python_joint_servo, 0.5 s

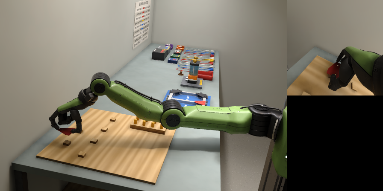R joints 85 49 32 -79 24, 565 -700 61, 20 5 -98, 38 -93 3, 30, tips 16 16 108, 16 78 109, 6 44 65, -10 41 59. Torso joints 431. Base. Camera 1179 69 592, -76 -54 -36, -60 80 7
arm.servo_j([1.489, 0.854, 0.559, -1.378, 0.419])
arm.gripper.move(0.030)
arm.move_thumb(0.016, 0.016, 0.108)
arm.move_index(0.016, 0.078, 0.109)
arm.move_middle(0.006, 0.044, 0.065)
arm.move_ring(-0.010, 0.041, 0.059)
torso.move(0.431)
base.move(0.000, 0.000, 0.000)

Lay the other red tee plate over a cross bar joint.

arm.servo_j([1.484, 0.854, 0.553, -1.370, 0.421])
arm.gripper.move(0.015)
arm.move_thumb(0.016, 0.019, 0.107)
arm.move_index(0.017, 0.075, 0.108)
torso.move(0.462)
base.move(0.000, 0.000, -0.001)
